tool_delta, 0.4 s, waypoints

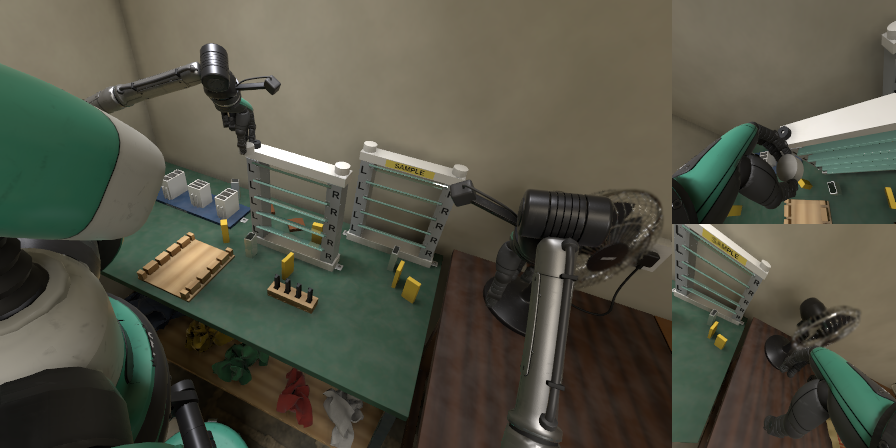R 301 360 338, 2 100 -1, 64 -1 77, 66, tips 15 6 125, 23 87 126, 6 87 126, -10 40 66, -21 39 60. L -189 352 735, 2 100 0, 1 0 -100, 31, tips 14 -24 124, 24 -70 126, 6 -69 125, -10 -43 56, -22 -42 51. Base. Camera 721, 6 62 78, 99 -10 0

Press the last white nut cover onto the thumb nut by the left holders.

R500500500500499501499t500500500i501499500m501499500r500500499l500500500 L462432498500499471485t502479495i499512497m500510497r500500500l501501501 B500501500
